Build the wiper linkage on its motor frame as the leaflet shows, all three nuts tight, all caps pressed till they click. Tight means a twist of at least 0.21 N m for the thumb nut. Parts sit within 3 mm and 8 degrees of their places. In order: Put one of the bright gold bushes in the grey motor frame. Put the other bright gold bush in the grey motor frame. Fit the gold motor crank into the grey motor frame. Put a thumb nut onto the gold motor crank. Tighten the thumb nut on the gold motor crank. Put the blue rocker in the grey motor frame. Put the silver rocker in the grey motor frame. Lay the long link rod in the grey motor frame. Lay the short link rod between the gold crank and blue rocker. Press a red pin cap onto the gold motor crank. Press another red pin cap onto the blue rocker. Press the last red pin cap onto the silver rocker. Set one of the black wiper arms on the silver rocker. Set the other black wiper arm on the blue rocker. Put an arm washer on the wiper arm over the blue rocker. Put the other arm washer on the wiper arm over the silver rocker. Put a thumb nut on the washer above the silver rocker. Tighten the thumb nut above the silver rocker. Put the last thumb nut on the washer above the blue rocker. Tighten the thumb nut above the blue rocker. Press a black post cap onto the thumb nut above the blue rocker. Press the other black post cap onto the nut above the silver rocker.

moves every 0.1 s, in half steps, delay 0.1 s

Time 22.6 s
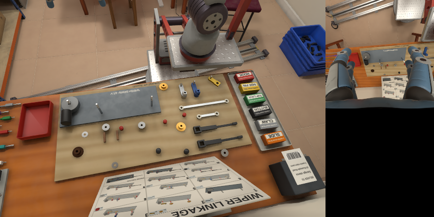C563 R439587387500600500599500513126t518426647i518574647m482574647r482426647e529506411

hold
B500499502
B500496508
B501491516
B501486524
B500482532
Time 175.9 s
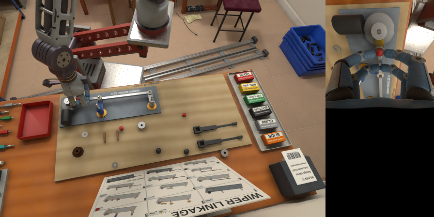C563 R428662343500600500481500598017t518484631i518516631m482508630r482492631e460529398

Rt500495500i500507499
Rt500499500i500503500
Ri500498500
R501496502
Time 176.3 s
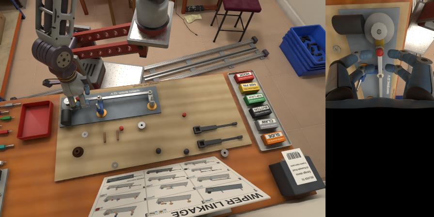C563 R428662343500600500481500598030t518478631i518524630m482520630r482480631e460529398

R506474501500498500500m500501500r500499500
R519450499500492500500
R558446496500474500500i500499501
R599458495502456499500
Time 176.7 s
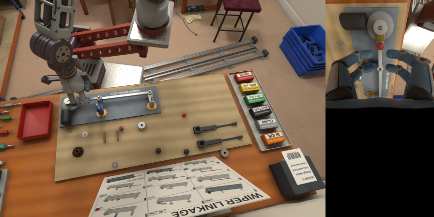C563 R431655343500600499477500597027t518479630i518521630m482521631r482479631e462526401

R625478493502446499500
R629492493500444500500
R632500493500442500500
R632502493500442500500
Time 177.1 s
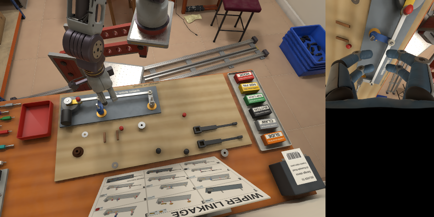C563 R456651341499600500442500582026t518479630i518521631m482521631r482479631e475520404

R634502492500442497500
R632502493500442497500
R632500493500442497500
R634502492499442498500
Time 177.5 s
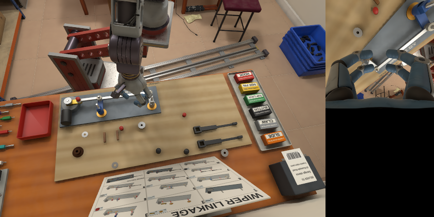C563 R484651340499600500414499551026t518479630i518521631m482521631r482479631e488519404

R632506491499442498500
R631512492502442499500
R626526492502444499500
R620538494499446498500
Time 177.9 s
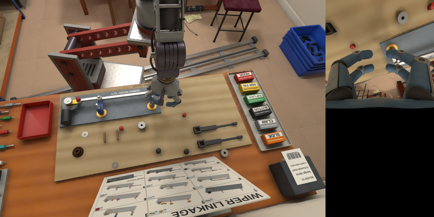C563 R511653338499600500401499511026t518479630i518521631m482521631r482479631e500520402

R600540493499456498500
R573532496500468497500
R539520497500482497500
hold
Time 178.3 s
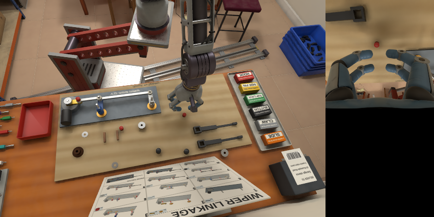C563 R530660338499600500402500482026t518479630i518521631m482521631r482479631e512525397

hold
hold
hold
R501528502
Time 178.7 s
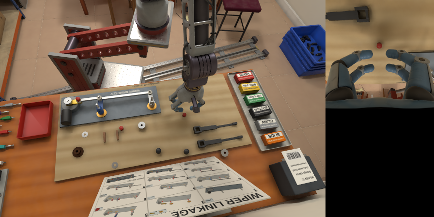C563 R530660337500600500402500481026t518479630i518521631m482521631r482479631e512526396

R501556502
R500568503
R498558501
R500536500
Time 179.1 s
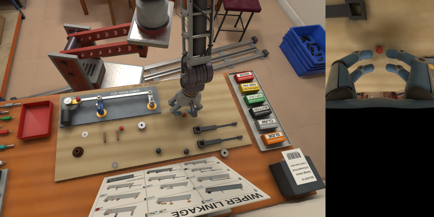C563 R530671338500600500402500481026t518479630i518521631m482521631r482479631e514530391

hold
R500500500
hold
Rt500502500i500498500m500498500r500502500
Rt500505500i500495500m500495500r500505500
Ri500495500r500505500
